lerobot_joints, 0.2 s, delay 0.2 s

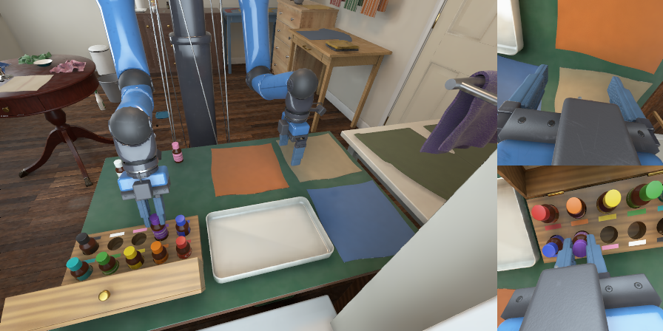R joints -6 26 79 -2 -85 6, 664 -165 107, 34 0 -94, -1 -100 0, 21. L joints 4 13 102 0 -115 -94, 499 244 112, 0 0 -100, -100 0 0, 94. Torso joints 675. Base. Camera 1023 -44 569, -71 21 -67, 25 97 3
{"right_j1.pos": -5.8, "right_j2.pos": 26.2, "right_j3.pos": 78.8, "right_j4.pos": -2.3, "right_j5.pos": -85.1, "right_j6.pos": 6.0, "right_grip.pos": 23, "left_j1.pos": 3.9, "left_j2.pos": 12.8, "left_j3.pos": 102.4, "left_j4.pos": 0.1, "left_j5.pos": -115.2, "left_j6.pos": -94.0, "left_grip.pos": 100, "t1.pos": 675.2, "forward.pos": 0.0, "left.pos": 0.0, "turn_left.pos": 0.0}

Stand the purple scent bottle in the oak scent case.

{"right_j1.pos": -5.9, "right_j2.pos": 26.0, "right_j3.pos": 77.5, "right_j4.pos": -2.3, "right_j5.pos": -83.5, "right_j6.pos": 6.0, "right_grip.pos": 0, "left_j1.pos": 3.9, "left_j2.pos": 12.8, "left_j3.pos": 102.4, "left_j4.pos": 0.1, "left_j5.pos": -115.2, "left_j6.pos": -94.0, "left_grip.pos": 100, "t1.pos": 675.2, "forward.pos": -0.2, "left.pos": -0.1, "turn_left.pos": 0.0}
